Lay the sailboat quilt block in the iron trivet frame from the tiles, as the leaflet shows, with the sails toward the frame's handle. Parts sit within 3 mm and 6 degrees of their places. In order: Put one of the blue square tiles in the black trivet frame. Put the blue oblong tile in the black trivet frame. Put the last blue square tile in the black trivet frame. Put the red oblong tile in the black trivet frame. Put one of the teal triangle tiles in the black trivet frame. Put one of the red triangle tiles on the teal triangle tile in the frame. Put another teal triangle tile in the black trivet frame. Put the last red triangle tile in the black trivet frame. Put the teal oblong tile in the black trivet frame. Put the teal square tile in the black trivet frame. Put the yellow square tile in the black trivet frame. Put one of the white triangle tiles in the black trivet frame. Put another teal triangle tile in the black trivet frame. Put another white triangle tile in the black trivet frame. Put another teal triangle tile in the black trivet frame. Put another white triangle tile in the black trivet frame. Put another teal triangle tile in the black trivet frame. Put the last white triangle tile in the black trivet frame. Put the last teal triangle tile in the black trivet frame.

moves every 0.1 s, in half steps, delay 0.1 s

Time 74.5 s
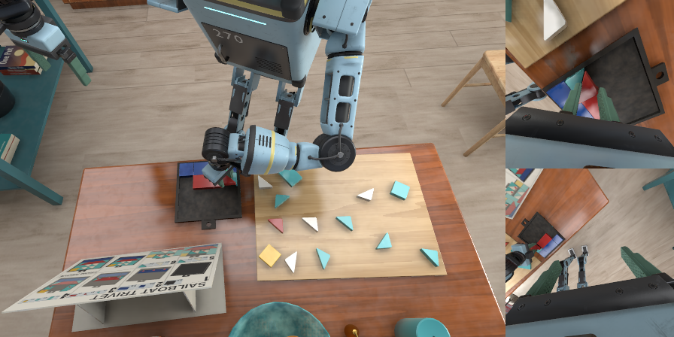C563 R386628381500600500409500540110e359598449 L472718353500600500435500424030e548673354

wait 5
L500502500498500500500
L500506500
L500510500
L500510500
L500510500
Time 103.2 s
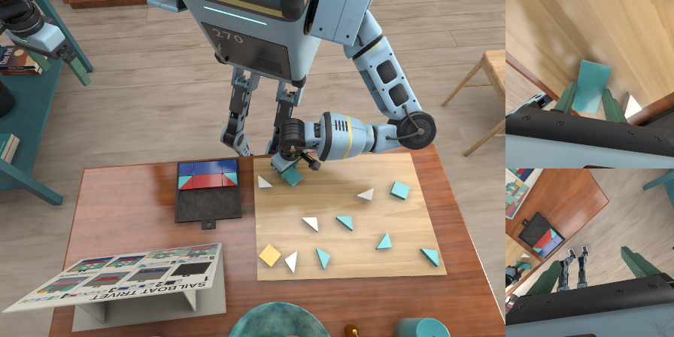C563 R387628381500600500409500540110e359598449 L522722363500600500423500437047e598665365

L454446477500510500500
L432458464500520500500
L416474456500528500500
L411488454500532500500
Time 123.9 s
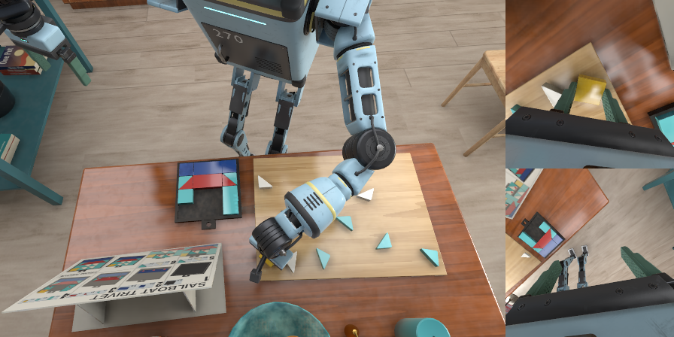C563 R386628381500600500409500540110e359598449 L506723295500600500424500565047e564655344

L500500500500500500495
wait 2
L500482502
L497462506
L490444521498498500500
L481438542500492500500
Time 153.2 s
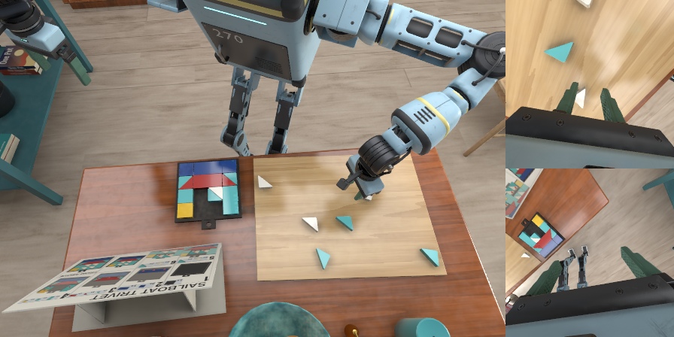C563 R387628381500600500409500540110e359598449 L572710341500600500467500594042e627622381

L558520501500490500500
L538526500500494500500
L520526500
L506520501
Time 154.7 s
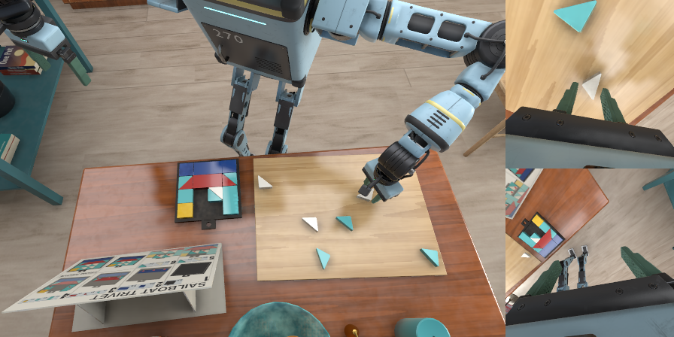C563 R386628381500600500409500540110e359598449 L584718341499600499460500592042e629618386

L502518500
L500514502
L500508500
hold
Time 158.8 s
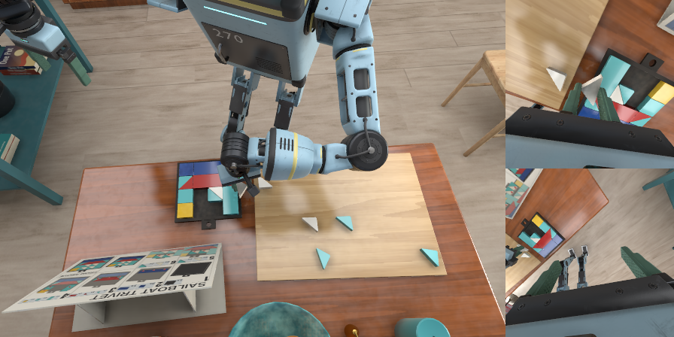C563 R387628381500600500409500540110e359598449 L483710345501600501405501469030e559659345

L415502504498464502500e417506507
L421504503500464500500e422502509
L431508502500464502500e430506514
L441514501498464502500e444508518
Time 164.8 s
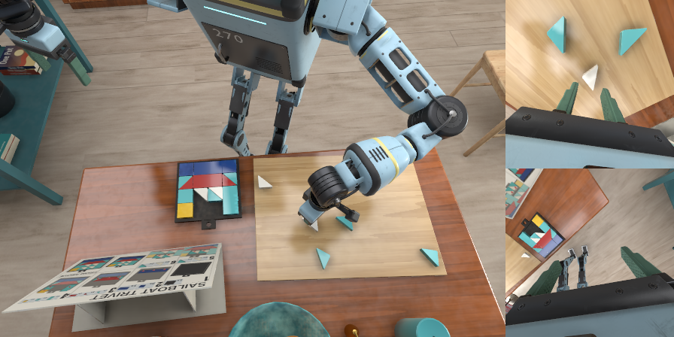C563 R387628381500600500409500540110e359598449 L541710320500600500426500433042e606646360

L602500469500506498500
L602500469500506500500
L602500469500506500500
L602500471500506500500
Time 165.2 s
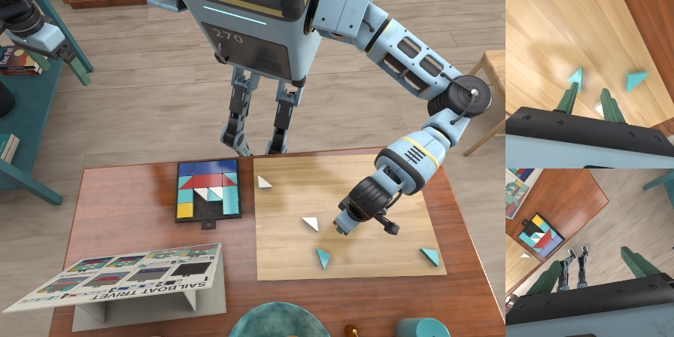C563 R386628381500600500409500540110e359598449 L563710314500600500423500436042e615638367

L602500471500504500500
L602500469500504500500
L602500469500506500500
L602502471
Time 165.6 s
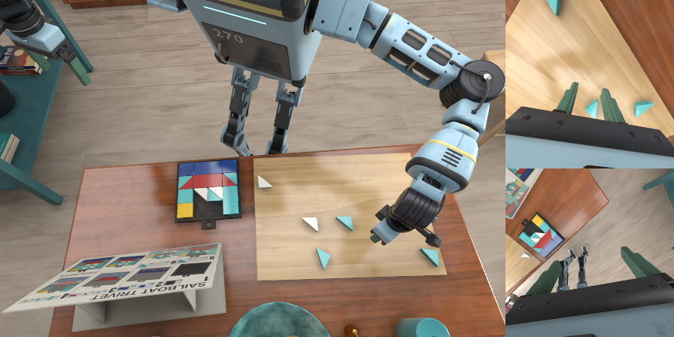C563 R386628381500600500409500540110e359598449 L586710307500600500420500439042e620633372

L600502471500504500500
L598500471
L590506474e491504487
L579512477500502498500
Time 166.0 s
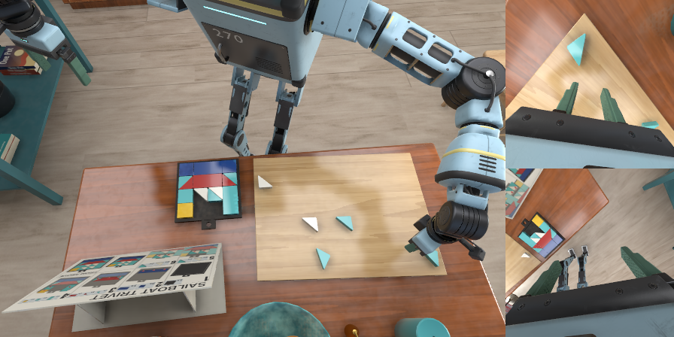C563 R386628381500600500409500540110e359598449 L609710300500600500419500442042e621632372

L561520481
L540528488
L521526494
L506520499
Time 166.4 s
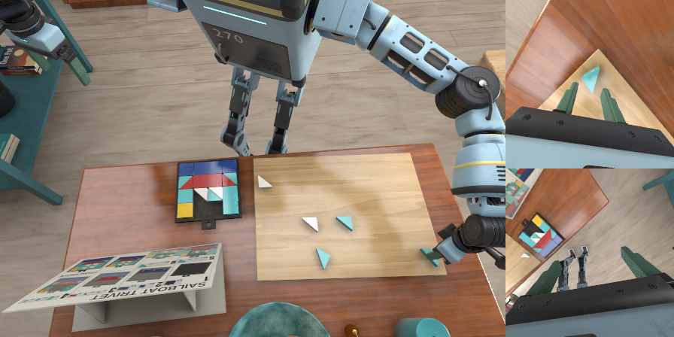C563 R387628381500600500409500540110e359598449 L623714296500600500418500443042e617636369

L500512500
hold
hold
hold
hold
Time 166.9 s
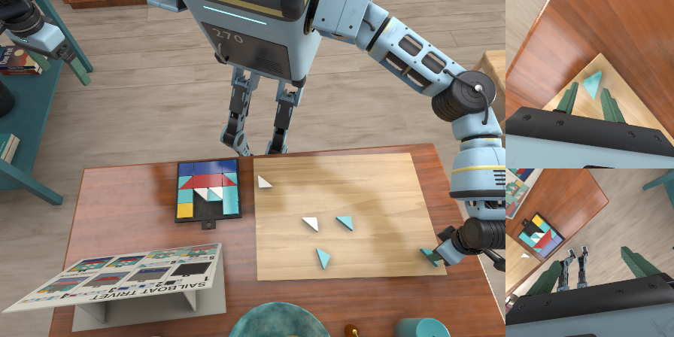C563 R386628381500600500409500540110e359598449 L624717296501600500418501443042e616637368

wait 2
L500510498500500502500
L500518496
L498522498
L500520500
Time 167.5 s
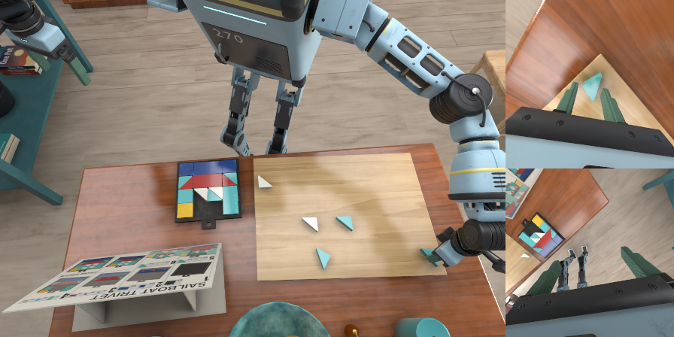C563 R387628381500600500409500540110e359598449 L624720295500600500418500443042e615638367

L502514500
L500508500
hold
hold
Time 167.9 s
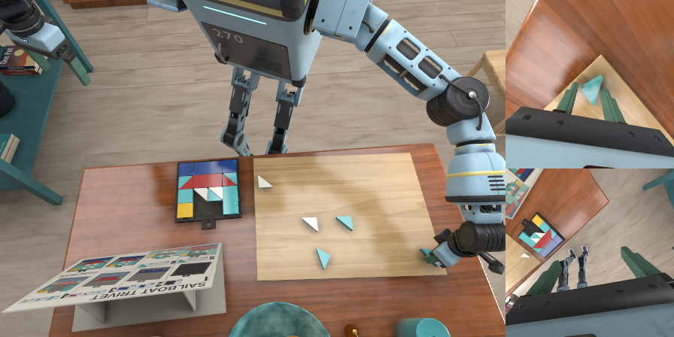C563 R387628381500600500409500540110e359598449 L624722295500600500418500443042e614640367

hold
L500500500500500500484
hold
hold
hold
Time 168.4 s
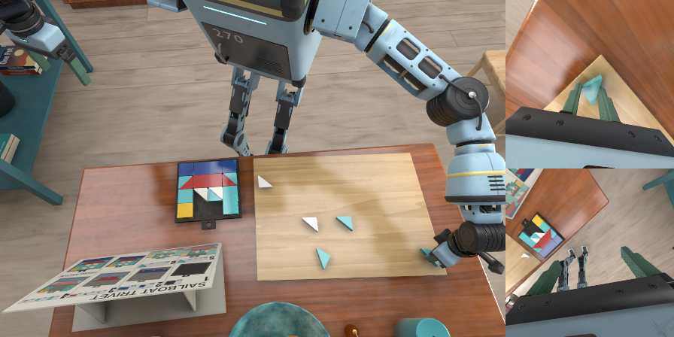C563 R386628381500600500409500540110e359598449 L624722295500600500418500443031e614640367

hold
L500500500500500500495
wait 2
L498482502
L492464501500502500500
L477454505500508500500
L461456510500516500500
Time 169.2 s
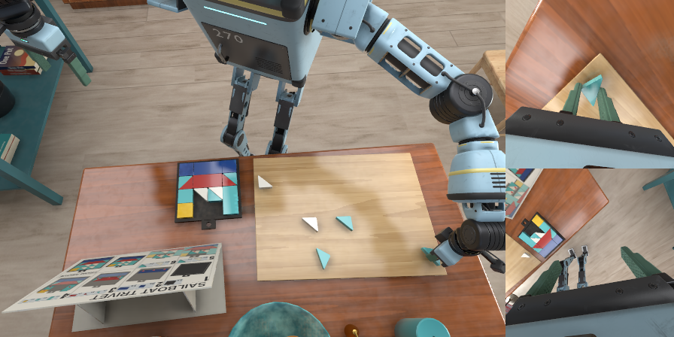C563 R387628381500600500409500540110e359598449 L623718296500600500418500443030e616638368

L444464514500526500500
L429476518500534502500
L423488519502538502500
L421494519502538500500
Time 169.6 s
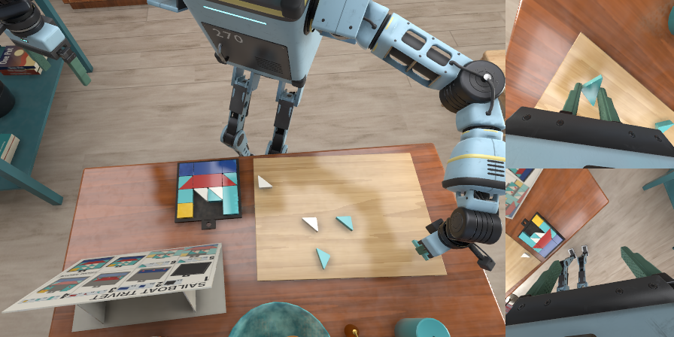C563 R386628381500600500409500540110e359598449 L611711299500600499408500460030e620632372

L419498519500536500500
L419500521500536500500
L419500521500536502500
L419500519500536502500
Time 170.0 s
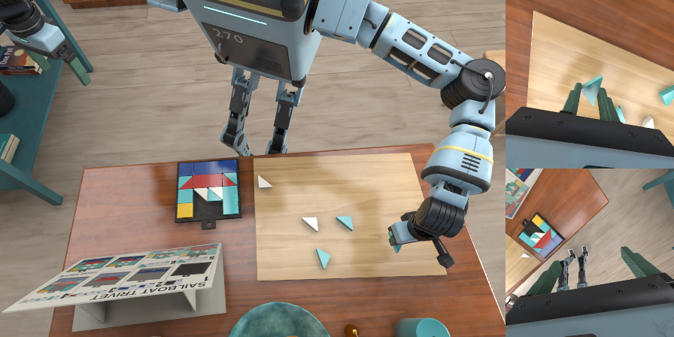C563 R386628381500600500409500540110e359598449 L593710303500600500401500487030e620632372

L419500519502536500500
L419500519502538500500e484512482
L419500521500538500500
L419498521500536500500
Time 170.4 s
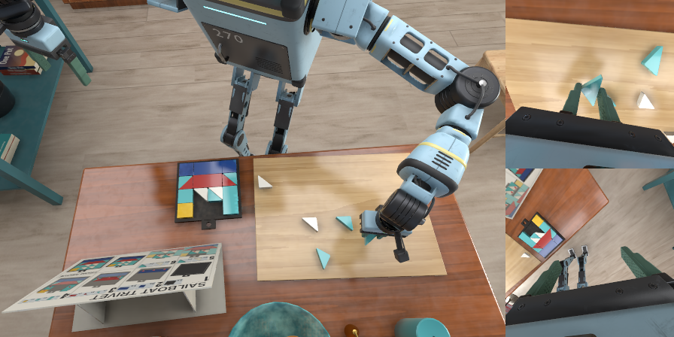C563 R387628381500600500409500540110e359598449 L575710308500600501401500516030e617635369

L419500521500536500500
L419500519500536500500
L419500519500536500500
L419500519500536500500
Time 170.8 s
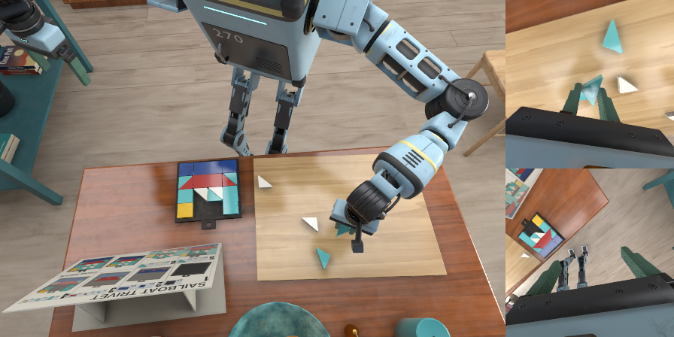C563 R387628381500600500409500540110e359598449 L557710312500600500410500543030e612640364

L419500521502536502500
L419500519500536502500e459520471
L419500521500538500500e453518468
L419500521500536500500
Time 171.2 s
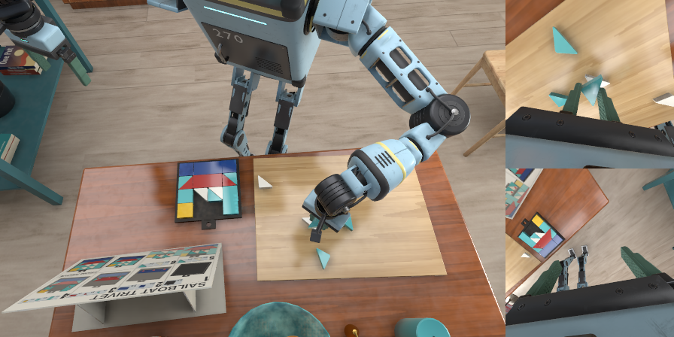C563 R387628381500600500409500540110e359598449 L539710317499600500425499567030e603646358

L419500521500536500500
L419498521500538500500
L419500519500536500500
L419500519500536500500
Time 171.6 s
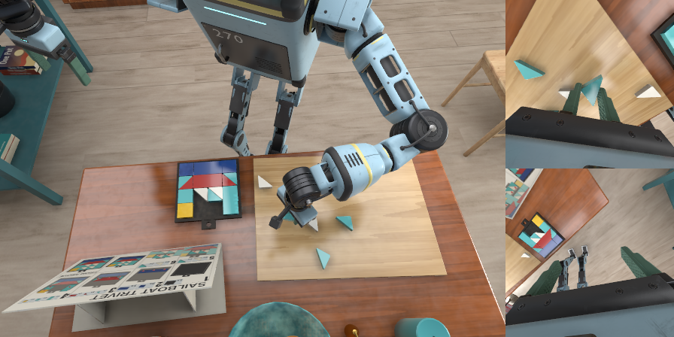C563 R386628381500600500409500540110e359598449 L521710322500600500448500585030e591650351

L419500521500536500500
L419500521500536500500
L419500521500538500500e430504480
L419498521500538500500
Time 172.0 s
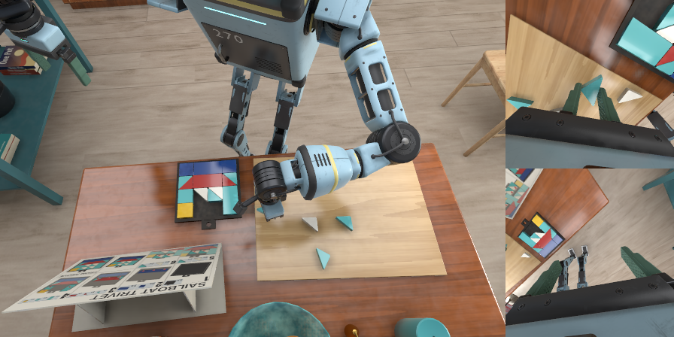C563 R387628381500600500409500540110e359598449 L503710326500600501473500596030e577654346

L419498519500536500500
L419500521500536500500
L419498521500536502500
L419500521500536502500
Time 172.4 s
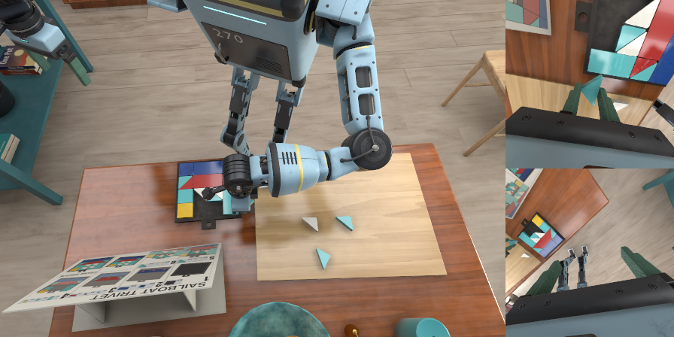C563 R386628381500600500409500540110e359598449 L485710330500600501502499600030e560655343

L419500521500536500500
L419500521500536500500
L423502519500536500500
L427504518498538500500
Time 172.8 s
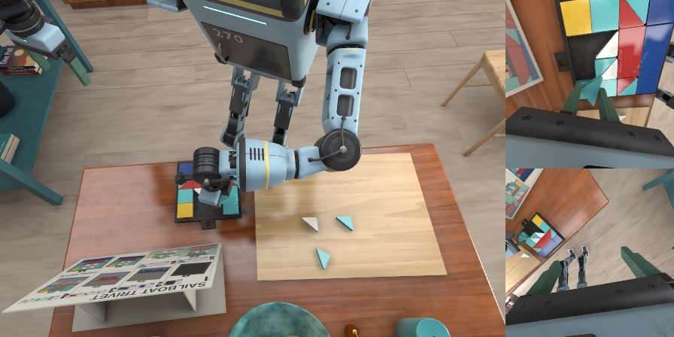C563 R386628381500600500409500540110e359598449 L467710335500600501530499595030e543655343

L438510517498538500500
L446514514500536502500
L461520510500530502500
L475524505500524500500
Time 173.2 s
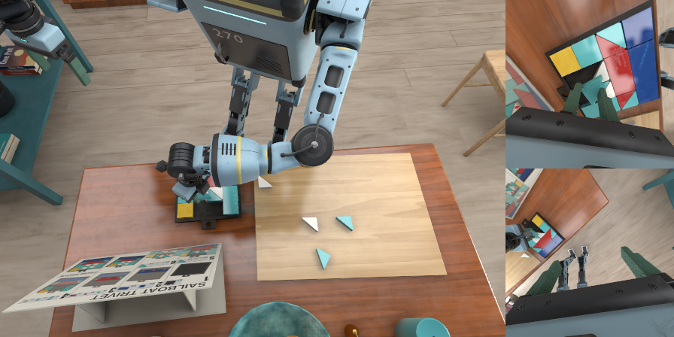C563 R386628381500600500409500540110e359598449 L452712339500600500556500583030e528654346

L488524503500514500500
L498518502e496500502
L500510500
hold
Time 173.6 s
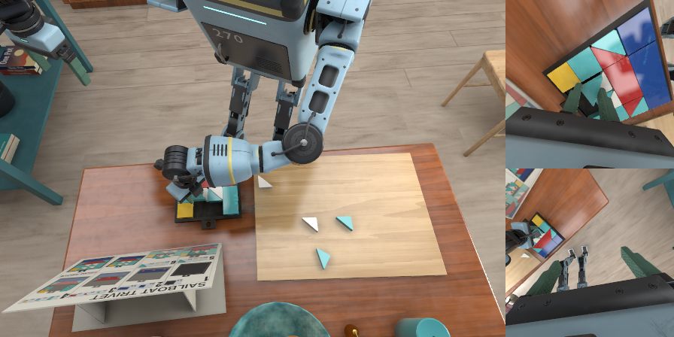C563 R386628381500600500409500540110e359598449 L449717340500600500565500576030e525655348

hold
hold
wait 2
L502500500500502500500
hold
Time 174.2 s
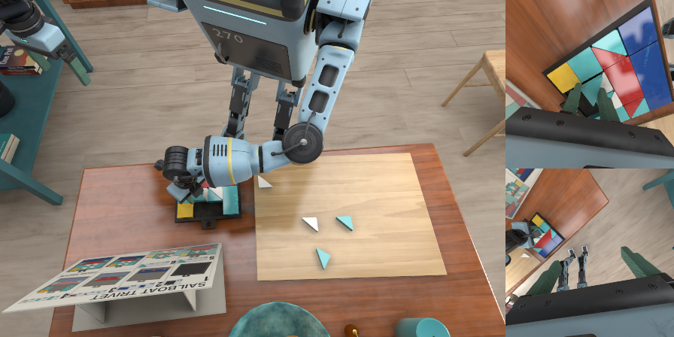C563 R386628381500600500409500540110e359598449 L449718339500600500565500576030e525655348

L500500500
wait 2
L500502500
L500504500
L500508500
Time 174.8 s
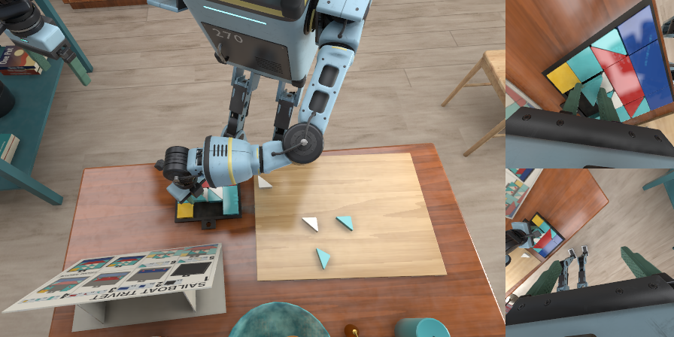C563 R386628381500600500409500540110e359598449 L449718339500600500566500575030e525655348

L498510500
L498510500
L500510502
L500508504
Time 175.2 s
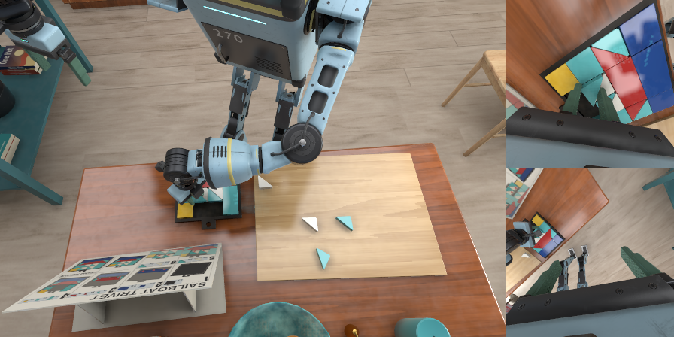C563 R386628381500600500409500540110e359598449 L449720339500600500566500575030e524656348

L500506504
L500506502
hold
L500502500
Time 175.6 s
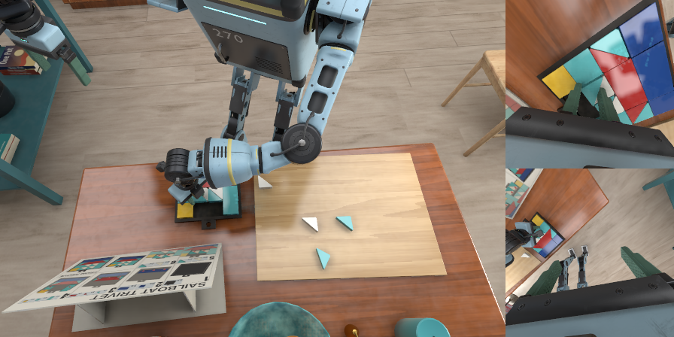C563 R386628381500600500409500540110e359598449 L449722340500600500566500575030e524656349

hold
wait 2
L500500500500500500512
hold
hold
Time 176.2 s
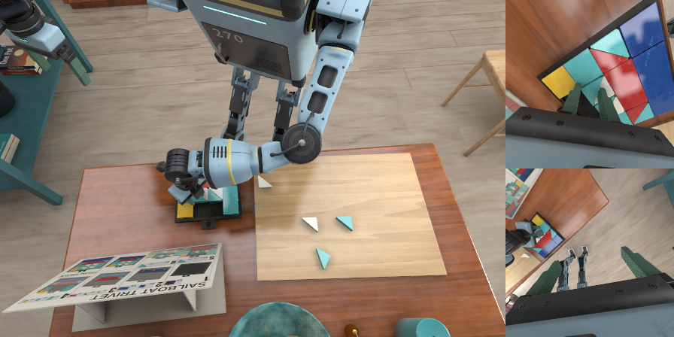C563 R386628381500600500409500540110e359598449 L449722340500600500566500575039e524657349

hold
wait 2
L504482500
L510464503
L531454508
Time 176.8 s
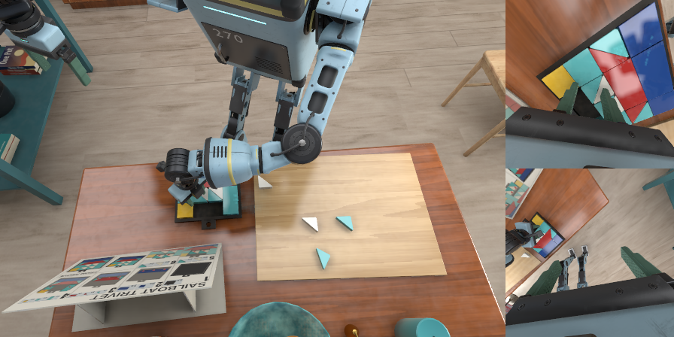C563 R386628381500600500409500540110e359598449 L449720340500600500566500575042e525656348

L557454513
L579464515
L592482519502500500500
L600494524
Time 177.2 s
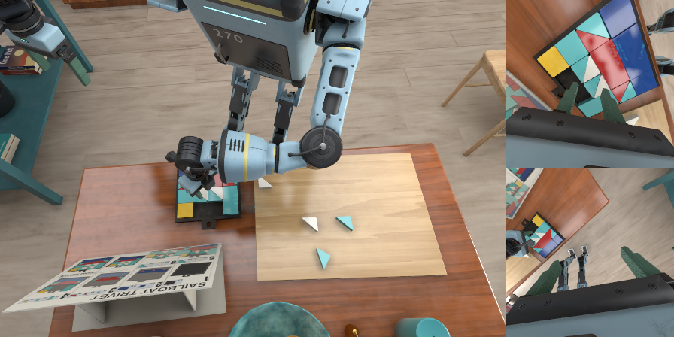C563 R386628381500600500409500540110e359598449 L460711343500600499566501575042e537654344

L600500524e599498493
L600502522
L596504521
L588508520
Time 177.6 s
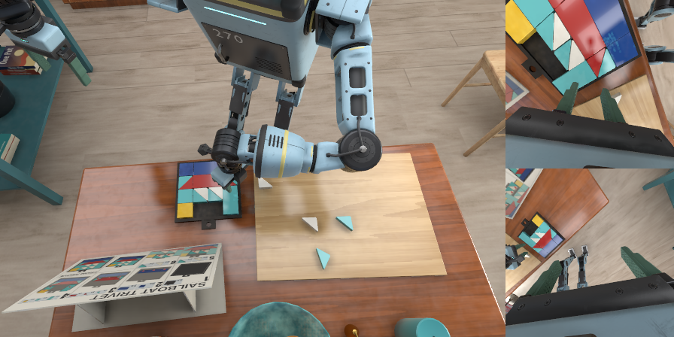C563 R386628381500600500409500540110e359598449 L482710348500600500566500575042e559654343

L576516519
L557524513500498500500
L537528508
L518526504
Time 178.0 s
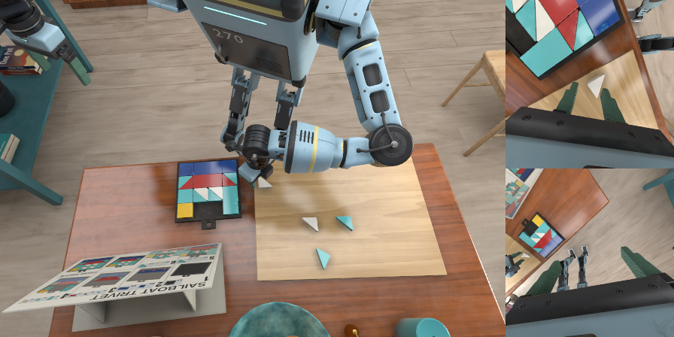C563 R387628381500600499409500540110e359598449 L499713352499600500565501576042e576654346

L506520503
L500510500
hold
hold
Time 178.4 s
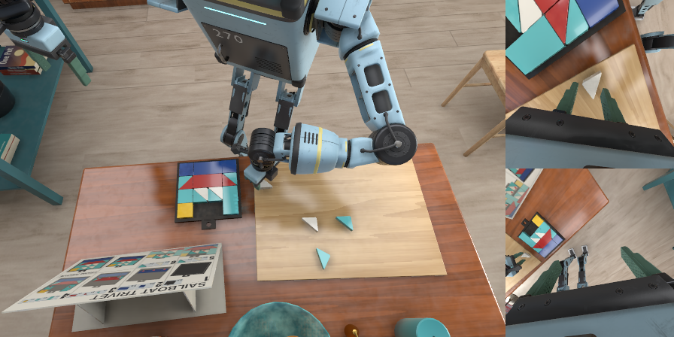C563 R386628381500600500409500540110e359598449 L501717352499600500565500576042e578655347

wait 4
L500510500
L500518502500502498500
L502520502
L500518500500500500500
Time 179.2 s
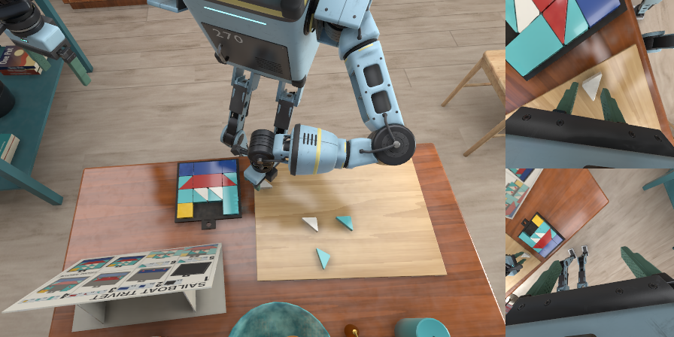C563 R387628381500600500409500540110e359598449 L501719352500600500566500576042e577656348

L500514500
L500508500
hold
hold
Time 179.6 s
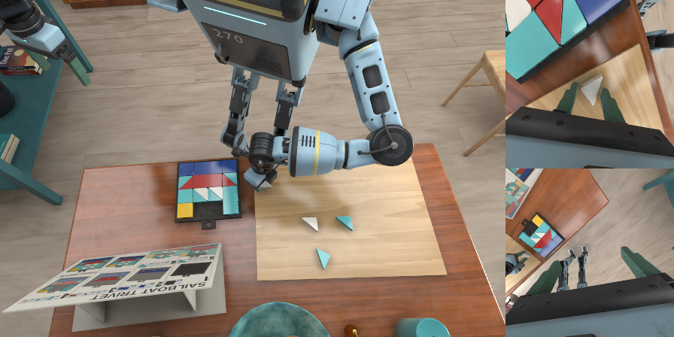C563 R387628381500600500409500540110e359598449 L501722352500600500566500576042e577658348

hold
L500500500500500500484
hold
hold
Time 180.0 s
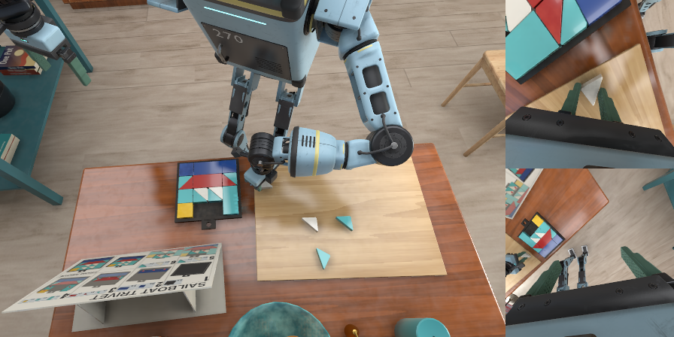C563 R386628381500600500409500540110e359598449 L501722352500600500566500576031e577658348

hold
hold
L500500500500500500495
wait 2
L496484500
L494470497500498500500
L492472497500490500500
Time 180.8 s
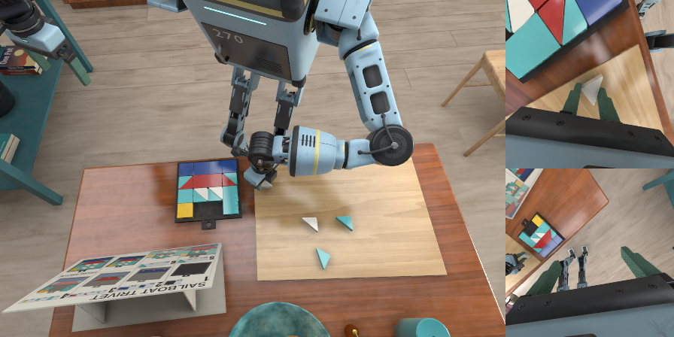C563 R387628381500600500409500540110e359598449 L501720352500600500565500576030e577657348

L494482497500480500500
L492486497500472500500
L491486495500466500500e493496495
L491488495500462500500
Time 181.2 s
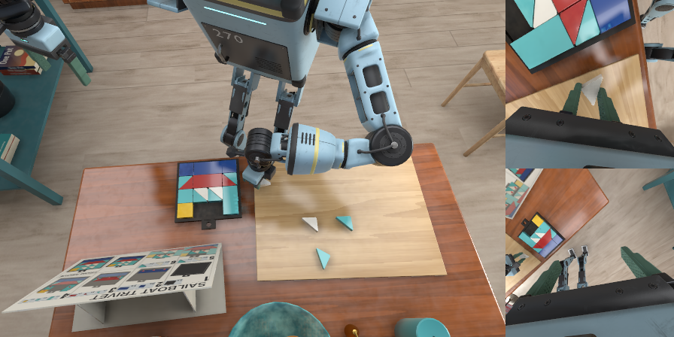C563 R387628381500600500409500540110e359598449 L499716352500600500552500586030e576656347

L489488493500462500500
L485490492500462500500
L483490492500462500500
L483490492500462500500
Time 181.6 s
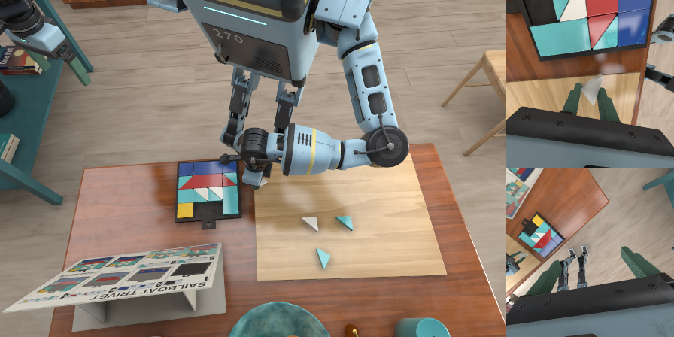C563 R387628381500600500409500540110e359598449 L496713350500600500524500597030e573657347

L481492490500462500500
L481494490500462500500
L481494490500462502500
L479496492498464502500
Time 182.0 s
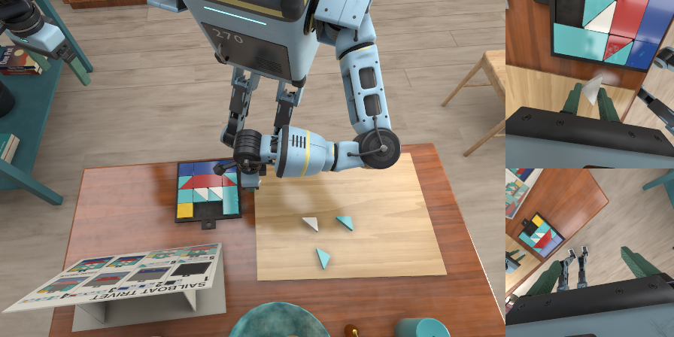C563 R386628381500600500409500540110e359598449 L492712348500600501494499600030e569658346

L479496490498464500500
L481498490500462500500
L481498490500462500500
L479498490500462500500e478502497
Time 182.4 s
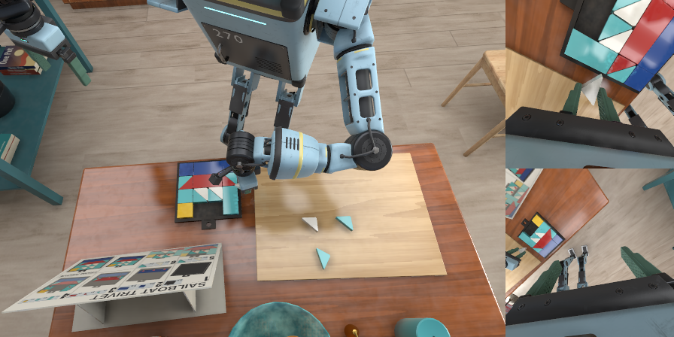C563 R386628381500600500409500540110e359598449 L488711345500600500466500594030e565660347

L479500490500462500500
L479500490500462500500
L481500490500464500500
L481500492498464502500
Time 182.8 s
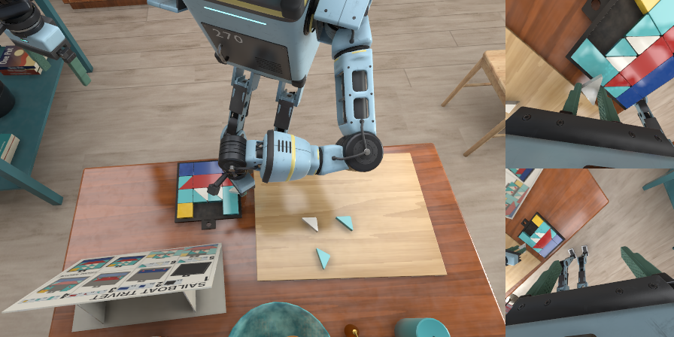C563 R386628381500600500409500540110e359598449 L483711343500600501440500580030e560662346

L481500492498462502500
L481500490500462500500
L481500490500462500500
L481500490500462500500
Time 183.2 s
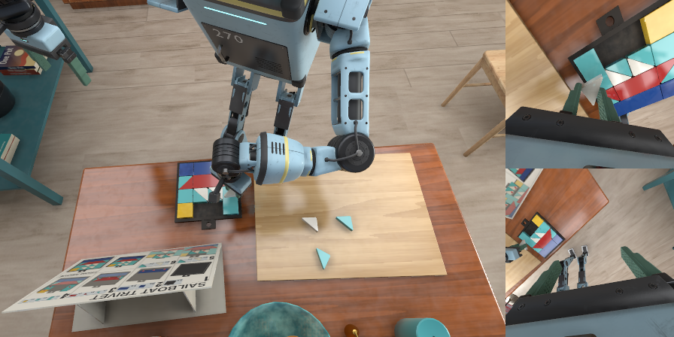C563 R387628381500600500409500540110e359598449 L479711341500600500420500559030e556664347

L481500492500462500500
L483502492500462500500
L485502492498464500500
L485502492498464500500e484502502
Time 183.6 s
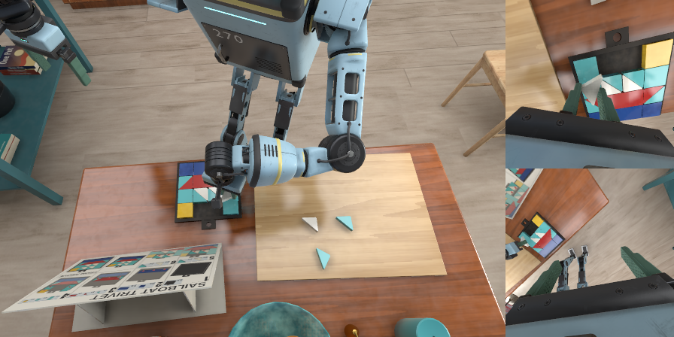C563 R386628381500600500409500540110e359598449 L475711339500600500406500533030e551666348

L485502492500462502500
L485502492500462502500
L487504494500464500500
L487504494500462500500
